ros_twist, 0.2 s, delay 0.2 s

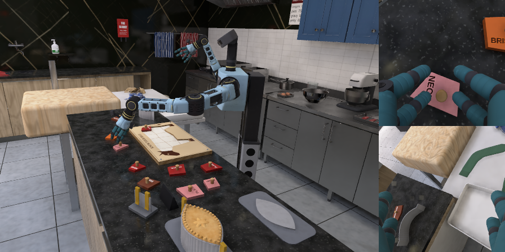R 397 -466 406, 80 -8 -60, -41 -80 -44, 112, tips 19 -66 131, 19 66 131, -19 66 131, -19 -66 131. L 671 399 59, 46 -9 -88, -19 -98 0, 26, tips 19 21 131, 19 -21 131, -19 -21 131, -19 21 131. Base. Camera 258 1689 612, 2 -94 -34, -100 -4 3

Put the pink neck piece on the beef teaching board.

right_twist: {linear: {x: 0.000, y: 0.000, z: 0.000}, angular: {x: 0.00, y: 0.00, z: 0.00}}
right_gripper: {position: 0.112}
right_thumb: {thumb_x: 0.000, thumb_y: 0.000, thumb_z: 0.000}
right_index: {index_x: 0.000, index_y: 0.000, index_z: 0.000}
right_middle: {middle_x: 0.000, middle_y: 0.000, middle_z: 0.000}
right_ring: {ring_x: 0.000, ring_y: 0.000, ring_z: 0.000}
left_twist: {linear: {x: -0.001, y: -0.001, z: -0.017}, angular: {x: 0.00, y: 0.00, z: 0.00}}
left_gripper: {position: 0.012}
left_thumb: {thumb_x: 0.000, thumb_y: -0.019, thumb_z: 0.003}
left_index: {index_x: 0.000, index_y: 0.013, index_z: 0.004}
left_middle: {middle_x: 0.000, middle_y: 0.010, middle_z: 0.004}
left_ring: {ring_x: 0.000, ring_y: -0.010, ring_z: 0.004}
cmd_vel: {linear: {x: 0.000, y: 0.000}, angular: {z: 0.00}}
